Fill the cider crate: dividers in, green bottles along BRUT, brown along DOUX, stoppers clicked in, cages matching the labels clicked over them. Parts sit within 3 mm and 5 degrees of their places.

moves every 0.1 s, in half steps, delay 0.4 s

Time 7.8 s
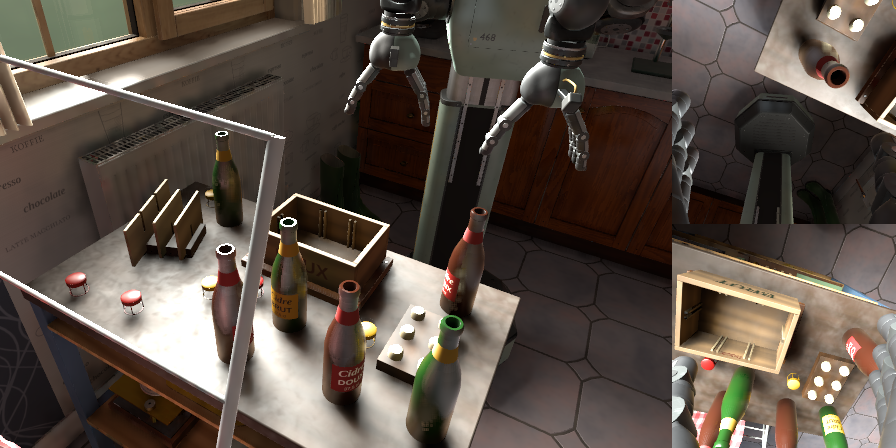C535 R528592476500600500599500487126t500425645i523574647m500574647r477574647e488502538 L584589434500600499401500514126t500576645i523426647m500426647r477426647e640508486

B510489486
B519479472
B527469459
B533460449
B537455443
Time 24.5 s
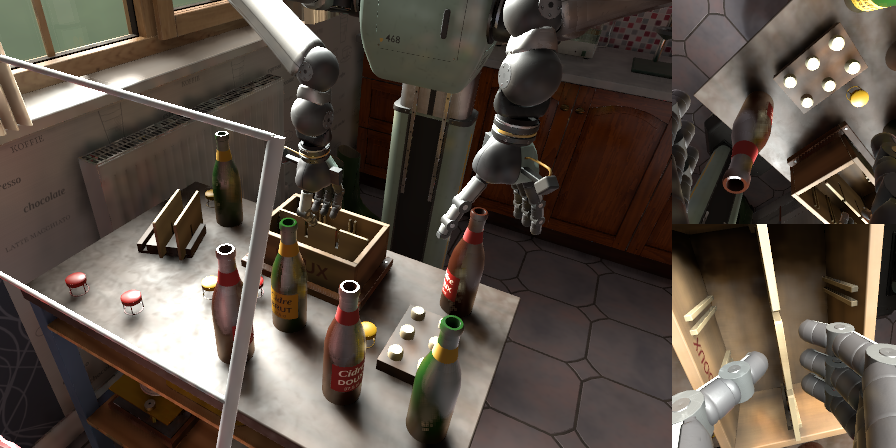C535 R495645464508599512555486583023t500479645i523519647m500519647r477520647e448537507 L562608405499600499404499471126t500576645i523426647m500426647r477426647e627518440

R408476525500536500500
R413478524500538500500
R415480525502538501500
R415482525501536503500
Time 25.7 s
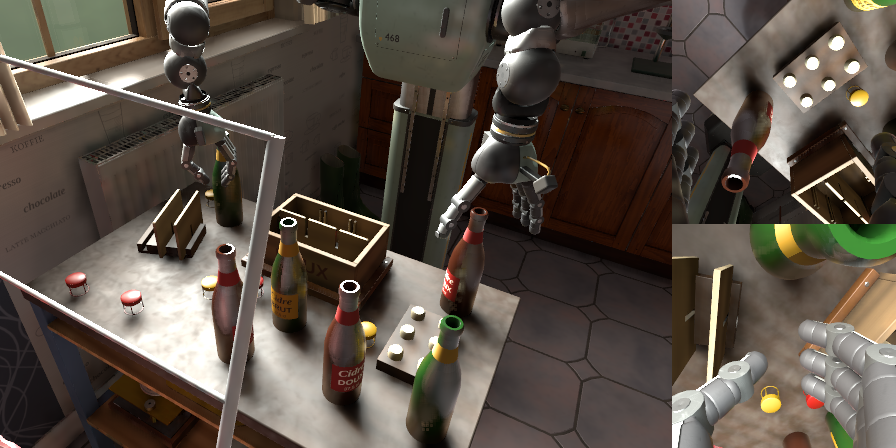C535 R437635480513599503598486516023t500479645i523519647m500519647r477520647e421535547 L561607405499600499404499471126t500576645i523426647m500426647r477426647e627518439

R497516503
hold
hold
hold
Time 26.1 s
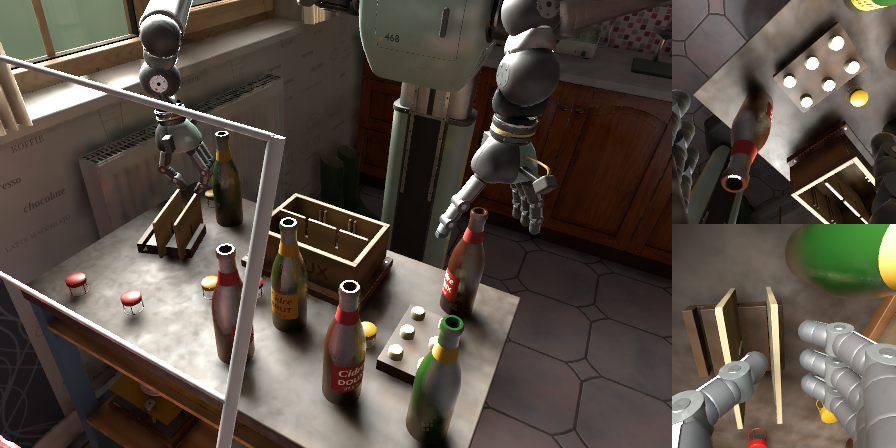C535 R424643484514599500599486493023t500479645i523519647m500519647r477520647e419541552 L561607405499600499404499471126t500576645i523426647m500426647r477426647e627518439

hold
hold
R504498501
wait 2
R502500501m500499500r500499500
R504514501t500504500i500496500m500496500r500496500
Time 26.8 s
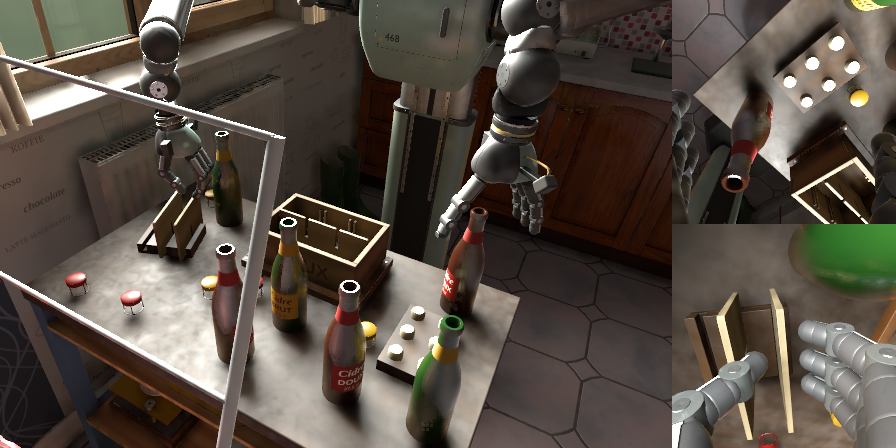C535 R424645484513599499599487489023t500479645i523519647m500519647r477520647e418542553 L561607405499600499404499471126t500576645i523426647m500426647r477426647e627518439

R503528503t500505500i500495500m500494500r500495500
R501536503i500495500m500494500r500495500
R502532501t500505500i500495500m500494500r500494500
R502518501t500505500i500495500m500494500r500494500
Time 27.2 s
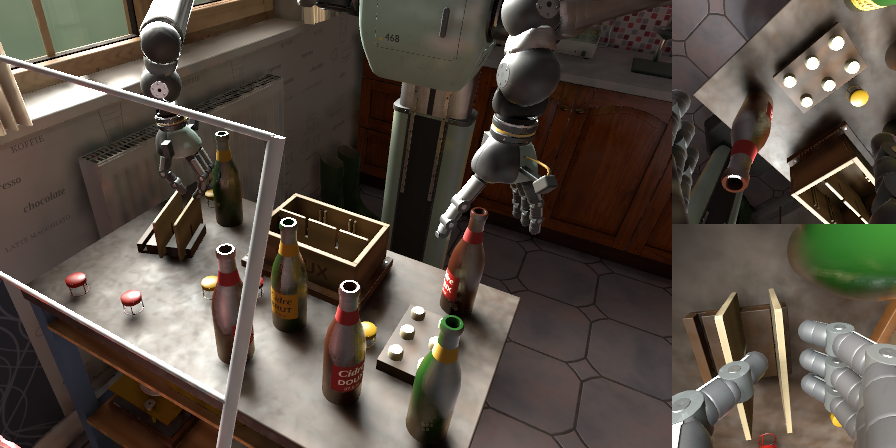C535 R424645484513599499599487489023t500479645i523519647m500519647r477520647e418542553 L561607405499600499404499471126t500576645i523426647m500426647r477426647e626518439

Rt500505500i500495500m500494500r500494500
R501498503t500505500i500495500m500494500r500494500
R501498503t500505500i500495500m500494500r500494500
Rt500499500i500495500m500499499
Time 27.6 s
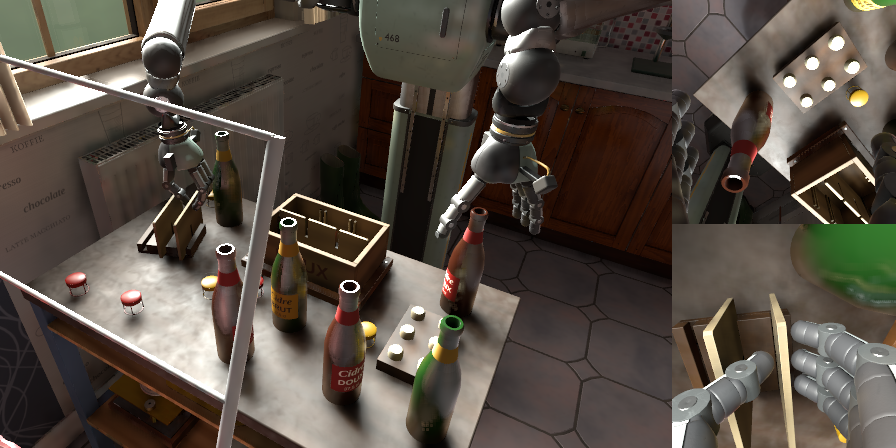C535 R424653484513599499599487489010t500484645i523514647m500512647r477513647e418546551 L561607405499600499404499471126t500576645i523426647m500426647r477426647e626518439

Rt500506497i500497498m500495497r500496498
Rt500519491i500492496m500489495r500491495
Rt500530482i500487493m500484492r500486492
R502496501t500532480i500485492m500483492r500484492
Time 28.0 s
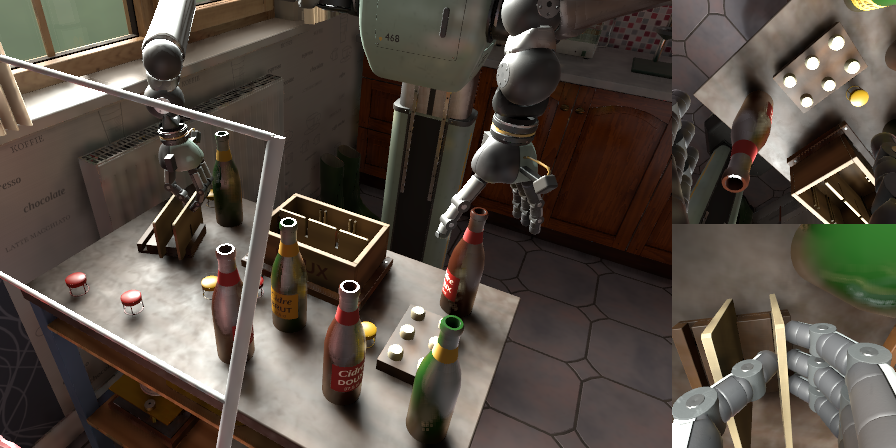C535 R424653484513599499599487489003t500487646i523509647m500508648r477508648e418546551 L561607405499600499404499471126t500576645i523426647m500426647r477426647e627518439

R502480501i500484492m500482491e504484495
R502462501t500530481e503478499
R504446501r500483491
R507440498
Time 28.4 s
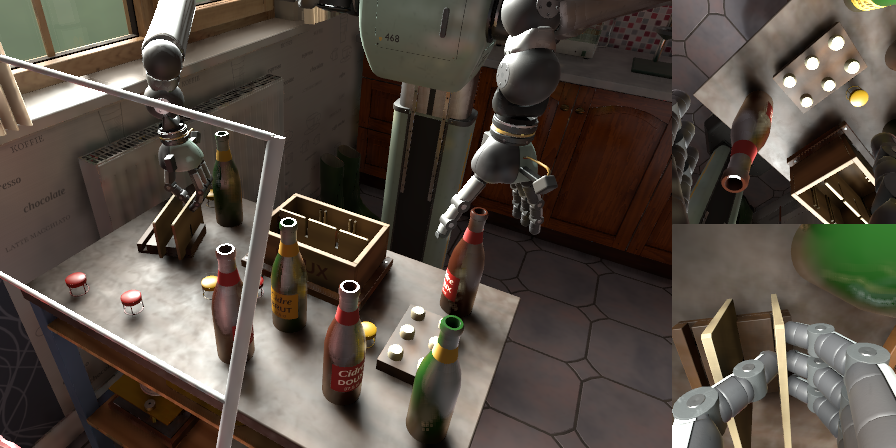C535 R424653484513599499599487489000t500489644i523507646m500507647r477506646e418546551 L561607405499600499404499471126t500576645i523426647m500426647r477426647e626518439

R520440492500502500500
R536440483500506500500
R559448476502508501500
R580456473502510501500e514478467
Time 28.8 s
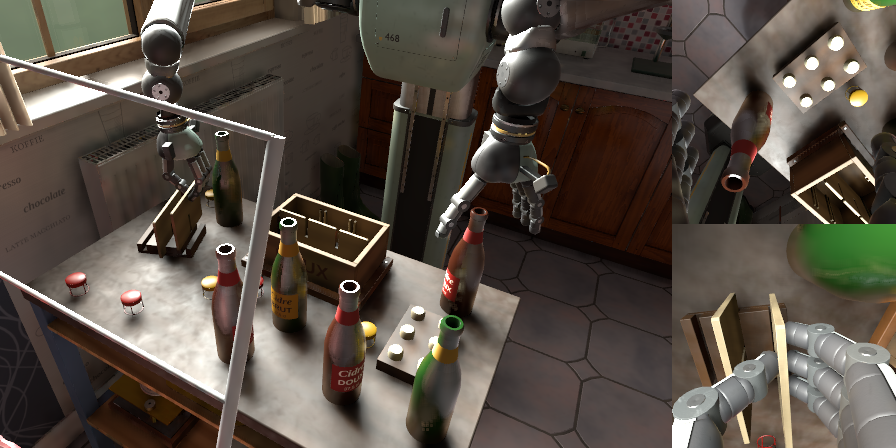C535 R425645484513599499599487489000t500489644i523507646m500507647r477506646e418542552 L561607405499600499404499471126t500576645i523426647m500426647r477426647e626518440

R593464476500512500500e514482467
R598468481500512500500e514486467
R600470487500512500500e518486462
R601472491500512500500
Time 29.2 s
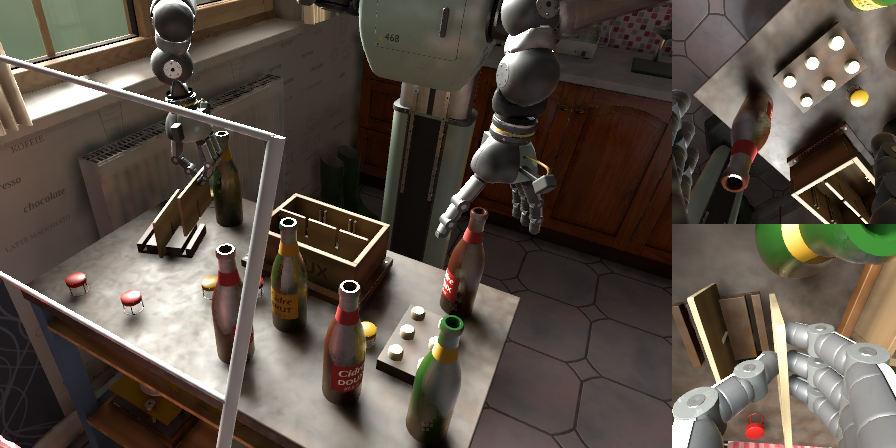C535 R434633480512599499598488485000t500489644i523507646m500507647r477506646e419537551 L561607405499600499404499471126t500576645i523426647m500426647r477426647e626518439

R601476491500512500500
R603480490500512500500
R603484490502512501500
R604488488500512500500e539486437
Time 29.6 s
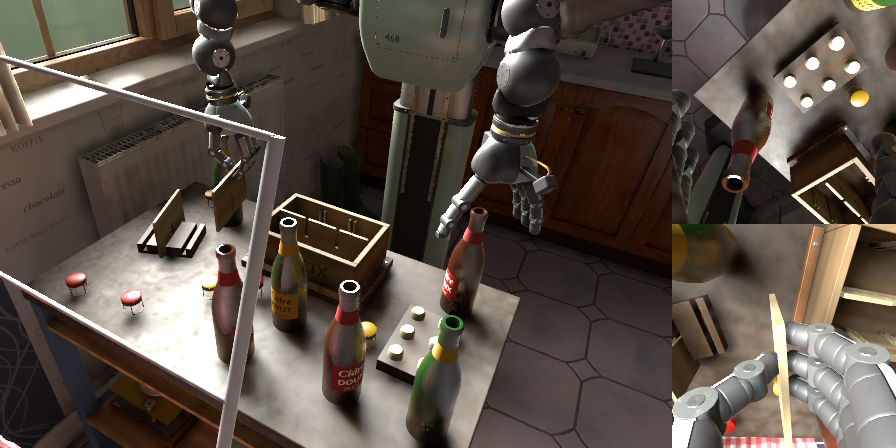C535 R452627476512599498597488477000t500489644i523507646m500507647r477506646e422533545 L561607405499600499404499471126t500576645i523426647m500426647r477426647e626518440

R603492483500512500500e545488433
R601494483500512500500
R601498485500512500500
R594502486500510500500
